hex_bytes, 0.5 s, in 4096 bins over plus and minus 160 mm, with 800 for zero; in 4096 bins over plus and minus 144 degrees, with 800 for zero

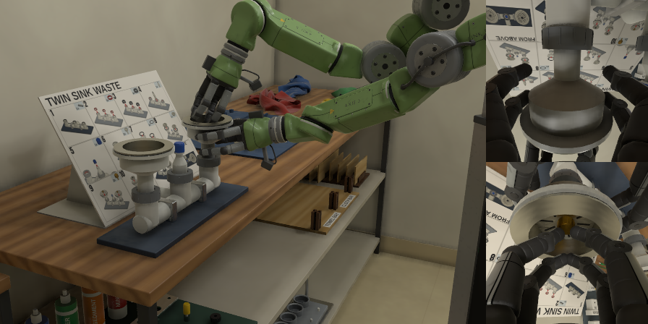R -92 298 1259, -45 89 -11, 24 0 -97, 5, tips 17 -10 147, 18 11 148, -18 4 145, -18 -5 145. L -72 347 1260, -94 21 29, -29 0 -96, 82, tips 18 49 147, 18 -49 147, -18 -51 146, -18 52 147. Base. Camera 492, 0 31 95, 100 0 0

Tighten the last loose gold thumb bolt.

8197B87F48B9800959FFF80080080080080A80C800806811800800800800800800800800800583800800800800800800800800800800800800800800800
